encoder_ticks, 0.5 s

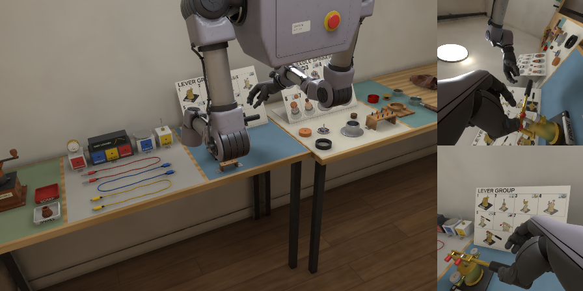R joints 1 -1 93 36 -56 4, 499 -131 985, 1 64 -77, 100 -2 0, 34, tips 15 22 124, 23 71 125, 5 71 125, -11 40 66, -27 38 59. L joints -21 0 105 77 -48 -115, 384 89 970, 66 -29 -70, -21 82 -54, 10, tips 14 -29 124, 22 -64 125, 5 -44 74, -11 -40 66, -27 -37 59. Torso joints 769. Base. Camera -828 550 1669, 80 -30 -51, -40 -91 -8
2064,2035,3109,2458,1412,2099,34,15,22,124,23,71,125,5,71,125,-11,40,66,-27,38,59,1812,2051,3243,2928,1505,741,10,14,-29,124,22,-64,125,5,-44,74,-11,-40,66,-27,-37,59,769,0,0,2048

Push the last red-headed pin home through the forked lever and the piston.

done
